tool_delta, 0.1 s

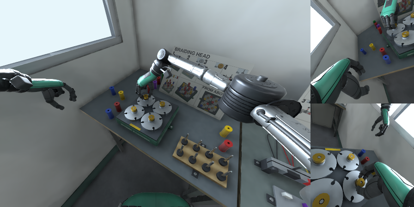R -52 374 432, 0 100 0, -98 0 -19, 22, tips 15 29 125, 24 66 126, 6 65 126, -10 40 66, -22 39 59. L -381 311 318, 0 100 0, -28 0 -96, 38, tips 15 -20 124, 24 -73 125, 6 -73 126, -10 -40 66, -21 -39 60. Base. Head 1 36. Camera 468, 0 71 71, 100 0 0

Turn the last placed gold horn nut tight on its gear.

R500500500500500500485t500509497i500495498m499493497r500501499l501501499 L500500500500500500501t500500500m500500500l500500500 B500500500 E501500
